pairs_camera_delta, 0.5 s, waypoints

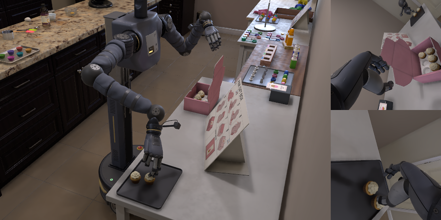R -60 234 1317, -33 88 34, 28 44 -85, 55, tips 15 12 124, 24 82 126, 7 82 126, -10 40 66, -22 39 59. L 280 -359 1940, 31 94 12, 8 -15 99, 32, tips 15 -23 124, 21 -70 125, 4 -71 125, -12 -71 121, -28 -73 109. Base. Camera 964, 3 -86 -52

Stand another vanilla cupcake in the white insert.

R: position x=+0 y=+33 z=+26 rotation rx=+0.0 ry=-0.1 rz=+0.0 grip=-5 thumb thumb_x=+0 thumb_y=+4 thumb_z=+0 index index_x=+0 index_y=-4 index_z=+0 middle middle_x=-1 middle_y=-5 middle_z=+0 ring ring_x=+0 ring_y=+0 ring_z=+0 little little_x=+0 little_y=+0 little_z=-1 | L: position x=+0 y=+0 z=+0 grip=+1 thumb thumb_x=-1 thumb_y=+0 thumb_z=+0 index index_x=+0 index_y=+0 index_z=+0 middle middle_x=+0 middle_y=+0 middle_z=+0 ring ring_x=+0 ring_y=+0 ring_z=+0 little little_x=+0 little_y=+0 little_z=+0 | base forward=+0 left=+0 turn_left=+0.0
